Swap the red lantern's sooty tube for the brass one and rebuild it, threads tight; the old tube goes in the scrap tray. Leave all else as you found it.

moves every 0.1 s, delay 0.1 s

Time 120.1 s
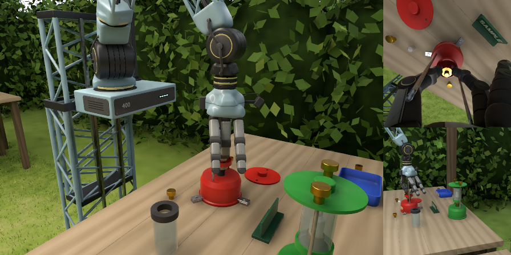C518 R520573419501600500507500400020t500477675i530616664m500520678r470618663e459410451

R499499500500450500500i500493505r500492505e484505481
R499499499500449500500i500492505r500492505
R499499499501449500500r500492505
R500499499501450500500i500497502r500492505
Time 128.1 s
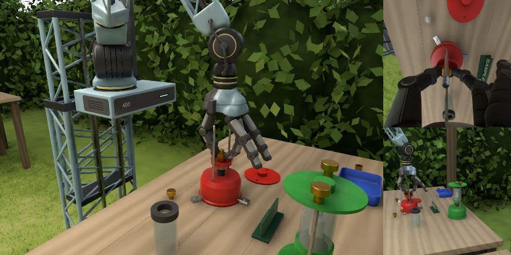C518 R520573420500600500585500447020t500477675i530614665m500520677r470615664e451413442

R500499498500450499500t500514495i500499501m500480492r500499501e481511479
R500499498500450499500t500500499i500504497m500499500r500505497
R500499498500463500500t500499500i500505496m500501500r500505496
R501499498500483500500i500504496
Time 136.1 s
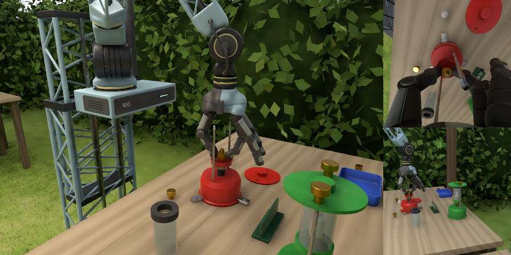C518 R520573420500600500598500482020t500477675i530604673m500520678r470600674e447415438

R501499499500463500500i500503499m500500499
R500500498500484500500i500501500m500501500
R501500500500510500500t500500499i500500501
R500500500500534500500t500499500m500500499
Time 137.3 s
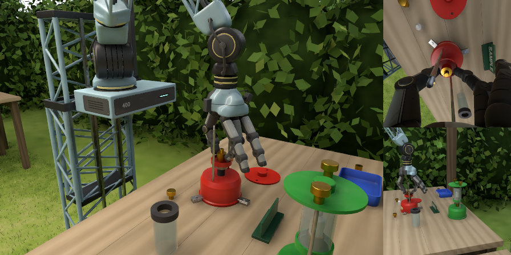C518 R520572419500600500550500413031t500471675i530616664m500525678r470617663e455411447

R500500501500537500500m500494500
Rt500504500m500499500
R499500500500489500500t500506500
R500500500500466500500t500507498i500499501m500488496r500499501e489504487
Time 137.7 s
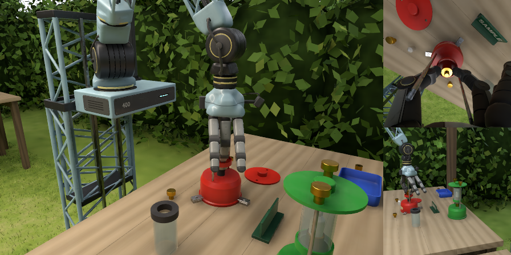C518 R520572419501600500500500400024t500474676i530625657m500522679r470625657e460410452

R500500500500453500500t500516493i500494505m500471487r500493506
R499500499500450500500t500526488i500493506m500457477
R500499500500450500500t500528486i500492506m500456475r500492506
R500499500500449500500t500528487i500492506m500457476r500492506e482507480
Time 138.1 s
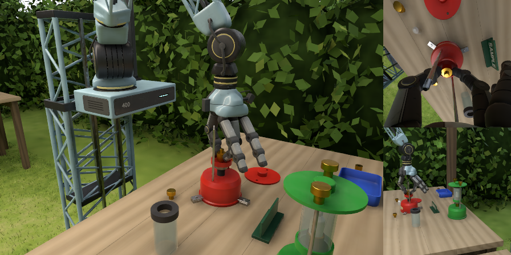C518 R520573420500600500558500419020t500476676i530620661m500520678r470620661e455412446

R499499499501449499500i500492506r500492506
R500499499501450499500t500526488i500493505m500459478r500493505
R500499499500450500500t500513495i500499501m500479491r500499500
R500499499500451500500t500500499i500505497m500499500r500505496
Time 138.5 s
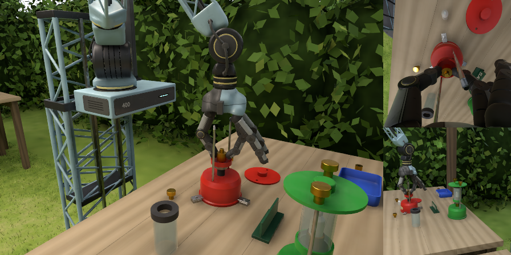C518 R520573420500600500598500483020t500477675i530611668m500520678r470611668e447415437

R500499498500464500500t500499500i500505496m500501500r500506496e486510483
R500499498500484500500
R501500499500510500500t500499500
R501500500500534500500m500500499
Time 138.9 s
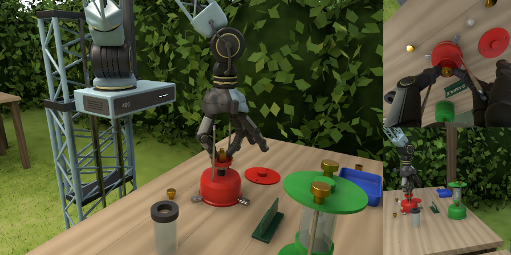C518 R520572419500600500594500534025t500475676i530614665m500523679r470616664e442419431

R500500501500547500500t500496500m500503500
R500500501500551501500m500504500
R500500500500551501500i500501500m500503500e515492518
R500500500500550500500t500499500i500505497m500502500r500504497
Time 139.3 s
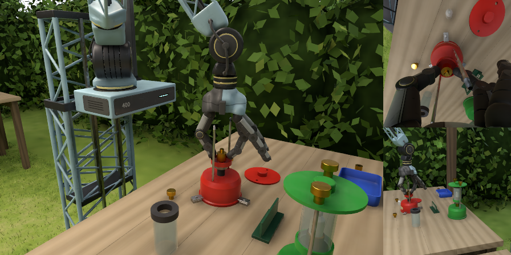C518 R520573419500600500596500472030t500472676i530615664m500524678r470616664e449415439

R499499500500550500500t500501500i500506495r500506495
R500499501499550500500t500501500i500507494m500499500r500508493
R501500500499549501500t500504500m500496500e515494516
R500500500500549501500t500505500m500495500
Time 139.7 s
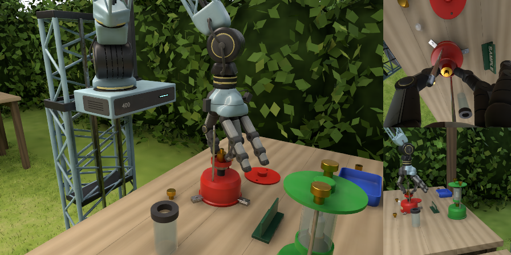C518 R520572419500600500549500413031t500471676i530622660m500526678r470621660e455411447

R499500500500537500500t500505500m500495500
R500500501500516500500t500500501m500495500
R500500500t500501499m500497499
Rt500512496i500497502m500480492r500496504
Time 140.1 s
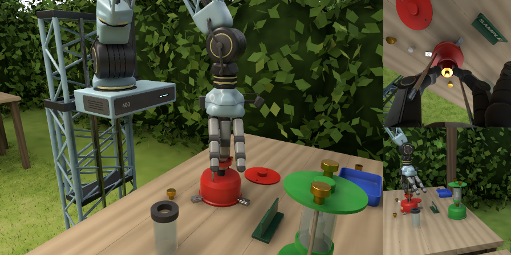C518 R520572420500600500499500400025t500475676i530625657m500523679r470625657e459410451

Rt500523490i500494505m500466483r500493506
R500500501500486500500t500529487i500493506m500458477r500493506
R500499500500466500500i500492506m500459477r500492506
R499499500500453499500i500492506m500458477r500492506
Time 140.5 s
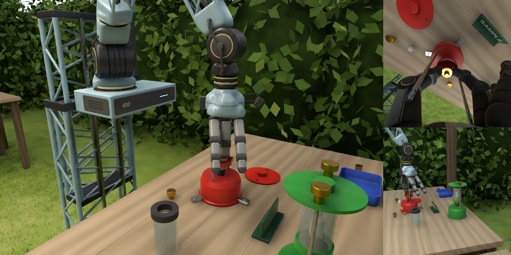C518 R520573419500600500508500400020t500477675i530620661m500520678r470619662e459411451

R499499500500450499500i500492506r500492506e482505482
R500499500500450500500i500492505r500492505
R500499499501450500500i500492505r500492505
R500499499501450500500i500492505r500492505
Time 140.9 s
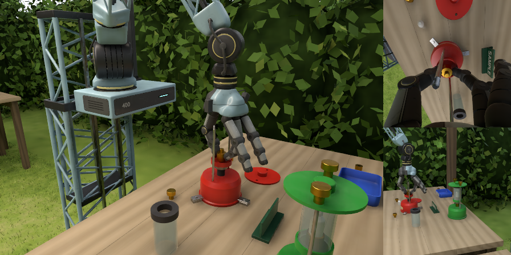C518 R520573420500600500566500425020t500477675i530611668m500520677r470611668e453412444

R500499499500449499500i500492505r500492504e481509479
R500499499500449499500
R500499499500450500500
R501498499500463500500i500499500r500495502
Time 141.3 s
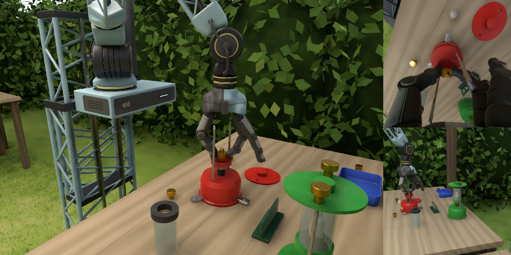C518 R520573420500600500600500502020t500477675i530600674m500520677r470599674e445416435

R500496499500484500500
R500496499i500499500
Ri500497501
hold
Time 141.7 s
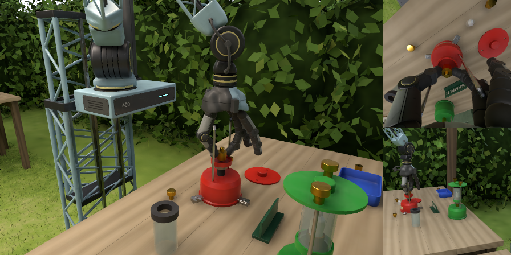C518 R520571420500600500594500534020t500477675i530599675m500520677r470595676e442418432

R500500500i500497501
hold
R501494500500501500500
R501484500500503500500
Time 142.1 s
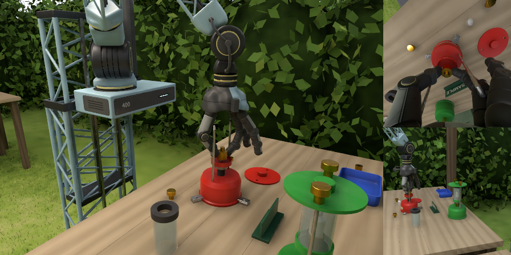C518 R520571419500600500594500534020t500477675i530595676m500520677r470595676e442418432

R506472501500508500500e492490513
R515463501500513500500
R525463500501519500500
R535468501501523500500
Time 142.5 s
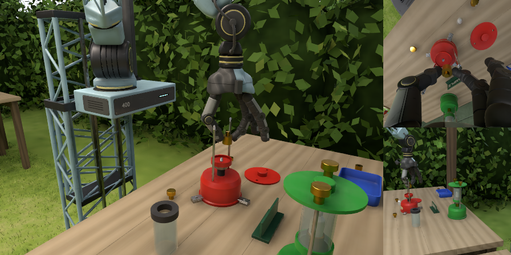C518 R523560420500600500597500523020t500477675i530595676m500520677r470595676e440413438

R542479501500524501500
R546491501500524501500
R545508502500521500500
R541523501500516500500e537521484
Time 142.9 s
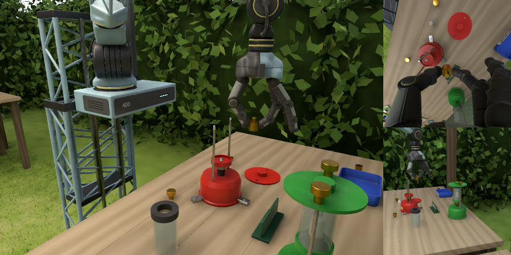C518 R543551420500600501598500482020t500477675i530595676m500520677r470595676e450413442

R534535501499510499500e536526481
R527543501
R520547501
R514550500
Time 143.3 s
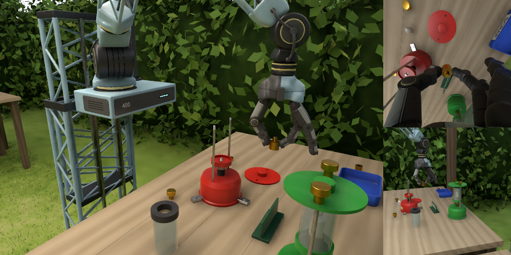C518 R557567421500600500595501470020t500477675i530595676m500520677r470595676e466424434

R509551500
R505550500e524528485
R503545500
R501538500
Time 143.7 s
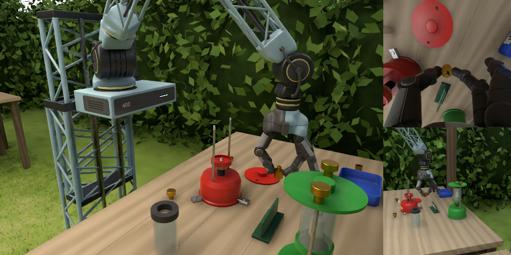C518 R561589421500600500595500470020t500477675i530595676m500520677r470595676e479436427

R499527501
R499517501500500500500t500526488m500461479
R499509500t500513495m500480492
R499506500t500499500m500499500
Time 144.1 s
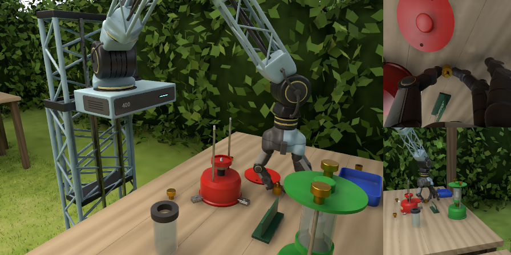C518 R562600421500600500595500470020t500477675i530595676m500520678r470595676e485443425

R499503500m500501500
hold
Rt500500499
R500501500t500499500m500501500
Rt500496500m500503500
Rt500495500m500504499
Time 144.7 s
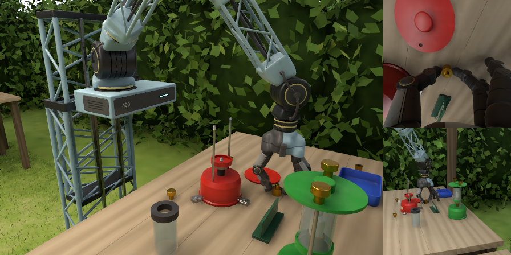C518 R561601421500600500596500470026t500474675i530595676m500523678r470595676e486444425

Rt500497500i500502499r500502499
R500493500i500515492m500502500r500515492
R500483500t500499501i500517491m500503501r500517491
R499470500t500495501i500516490m500506501r500516490
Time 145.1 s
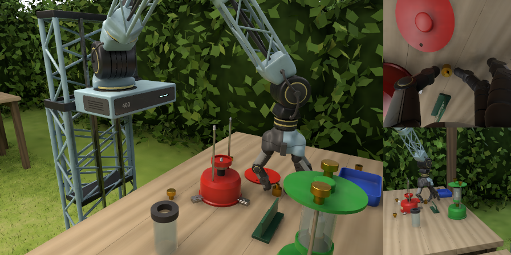C518 R561599421500600500596500470033t500471675i530603672m500527677r470603672e486444425

R499458500t500492500i500515489m500508500r500515489e479478507
R497451500t500490500i500513490m500510500r500513491e474475509
R495448500t500488500m500511500e473473512
R492447500t500490500i500505496m500510500r500505496e472472514
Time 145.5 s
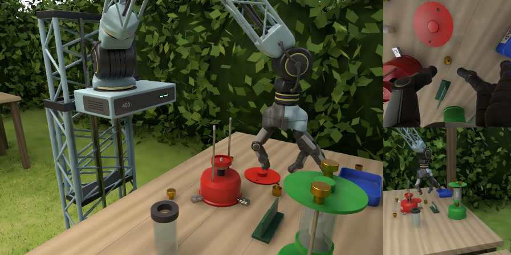C518 R560580421500600500596500470050t500462676i530621660m500536678r470621660e477434428

R489447500
R483449499
R478451499
R472455499
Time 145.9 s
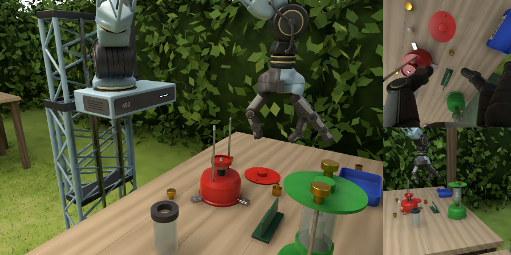C518 R554558420500600500596499470066t500455676i530625657m500544678r470624657e464421436

R466460499e463475523
R459471499e463478523
R454484499e466480523
R454500499
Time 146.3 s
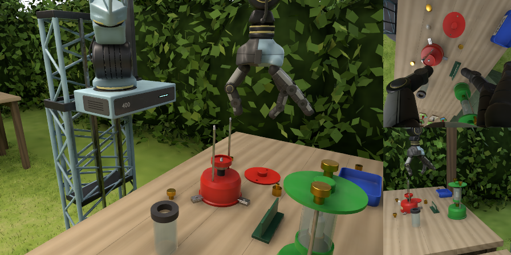C518 R538542420501600499596499470066t500454676i530625657m500544678r470624657e448410447

R457515499
R467529499
R478540499
R488545499
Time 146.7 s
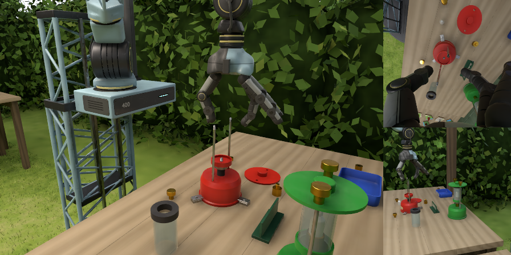C518 R522551420500600500596500470066t500454676i530625657m500544678r470624657e440406452

R496543500
R499533500e513514479
R500523500e509511485
R500514500
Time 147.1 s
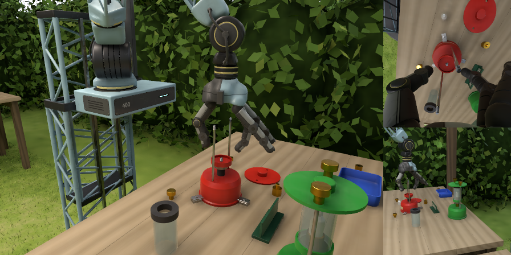C518 R520566420500600501595501470066t500454676i530625657m500544678r470624657e445412442

R500508501
R500504500
R500502500
hold
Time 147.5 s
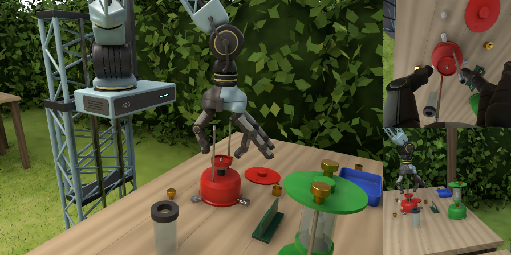C518 R520571420500600500596500470066t500454676i530625657m500544678r470624657e447414439

hold
hold
R500504500
R500509501500499499500
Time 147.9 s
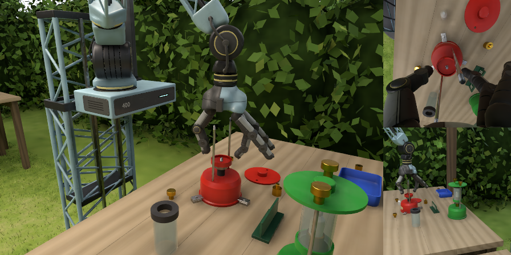C518 R520571420500600500596500470066t500454676i530625657m500544678r470624657e448414439

R500510501
R499508500t500502500m500498500
R500506500t500505500m500495500
R500505500
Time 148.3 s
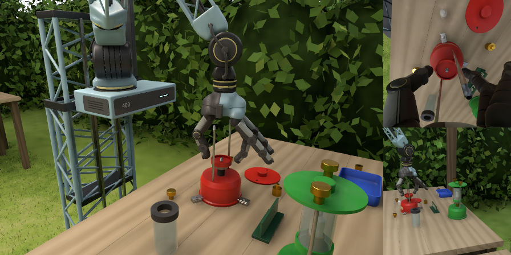C518 R520575420501600500596499471065t500455676i530625657m500543678r470624657e449416438

Rt500505500m500495500
Rt500505500m500495500
Rt500505500m500495500
Rt500501500m500498500
R500500500t500504499i500497503m500492498r500497503
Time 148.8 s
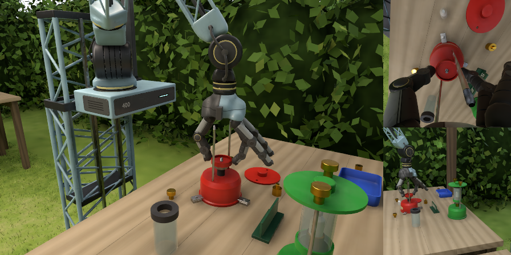C518 R520576420501600500596499471055t500460676i530625657m500538678r470624657e450416437

Rt500508498i500493506m500486497r500493506
Rt500510498i500493506m500485497r500493506
Rt500511498i500492506m500485497r500492506
Ri500492506m500485497r500492506
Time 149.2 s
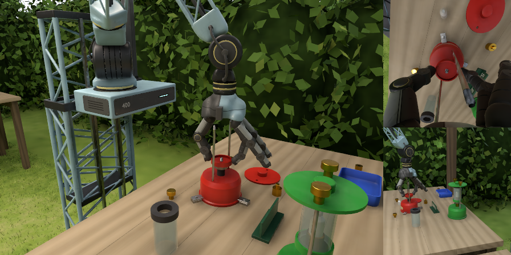C518 R520576420501600500596499471053t500461676i530618662m500536678r470618663e450416437

R500498500i500492506r500492506
R500497500i500492505r500492505
R500495500i500492505r500492505
R500493500i500492505r500493504
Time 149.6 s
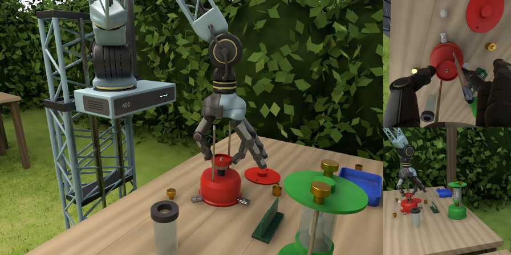C518 R520576420501600500596499471052t500461676i530610669m500537678r470610669e450416437

R500486500i500492504r500493504
R500476500
R500463500i500496502r500495502
R500453500i500495502e479481526
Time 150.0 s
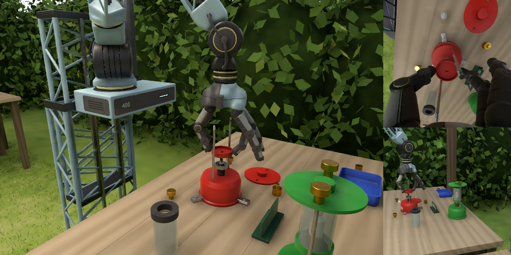C518 R520569420501600500596499471052t500461676i530600674m500537678r470601674e447413441

R499448500500501501500r500497501e478481530
R498448498500502501500r500496501e480482532
R492455493500504500500
R484465486501506500500
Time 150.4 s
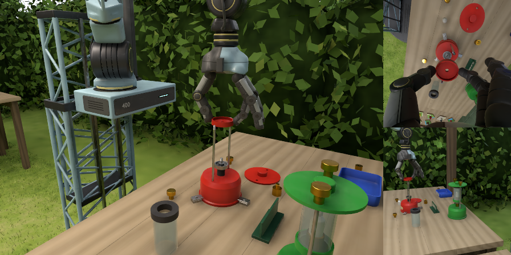C518 R519545419500600499595499469052t500461676i530595676m500537678r470595676e437404455

R474479478501508500500
R469494472501509500500
R466511471500510500500
R466526471500510501500
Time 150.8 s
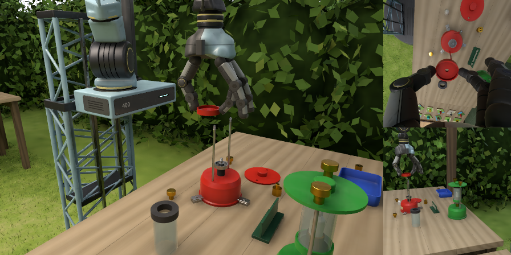C518 R508538409501600500591499458052t500461676i530595676m500537678r470594676e431400463

R470537475500508501500e493512470
R475543479500507500500
R479548483499506500500
R484551487499505501500
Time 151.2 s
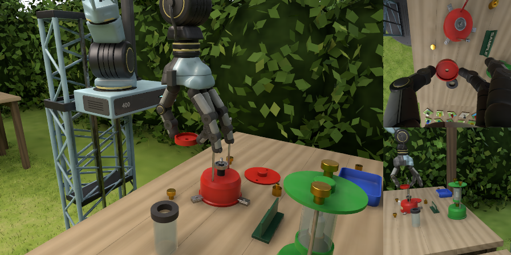C518 R495555399501600501585500447052t500461676i530595676m500537678r470594676e428405451

R488553491499504501500
R491553492499503500500
R494554495499502500500e516526464
R496553497499502500500
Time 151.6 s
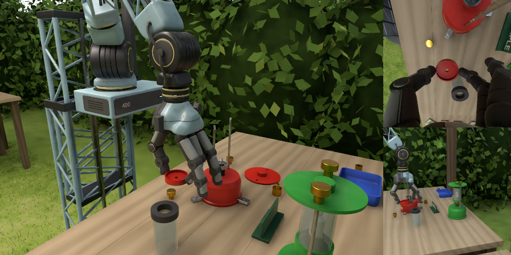C518 R490576395500600501582500442052t500461676i530595676m500537678r470594676e432415435

R498546498
R500537500499501500500
R500526501
R500517500t500508499m500488498
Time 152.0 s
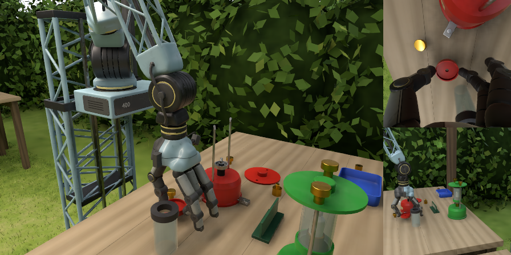C518 R489598394500600501580500440052t500461676i530595676m500537678r470594676e440426422

R500509500t500503499m500496499
R500505500t500499500m500501500
hold
Rt500499500
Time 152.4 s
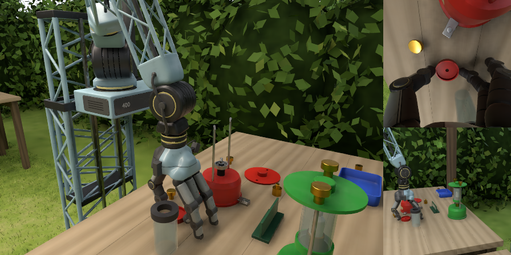C518 R488601394500600500580500440055t500460676i530595676m500538678r470594676e444429420

Rt500499500m500501500
Rt500497500i500504498m500503500r500504498
Rt500494500i500512494m500506500r500512494
Ri500520489m500506500r500516492
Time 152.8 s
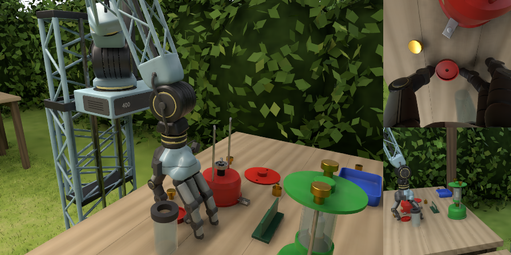C518 R489601394500600500580500440059t500458676i530597675m500540678r470596675e444429420

Ri500520488m500503500r500520488
R500498500t500503500i500518487m500497500r500520486
R500489500t500505500i500511491m500494500
R500477500m500495500
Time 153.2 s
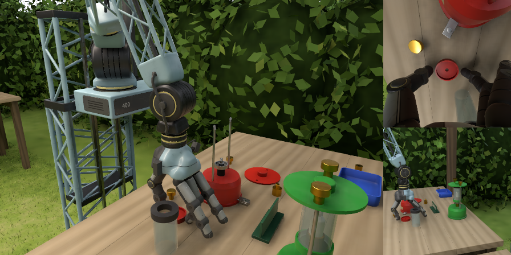C518 R489601394500600500580500440064t500455676i530621660m500542678r470620661e444429420

R500464500t500505500m500495500e478480518
R500456500500498499500t500505500m500495500e474477523
R501453501502492498500t500501500m500499500e476476527
R503453503505485497500t500504499i500499500m500495499r500499501e479479527
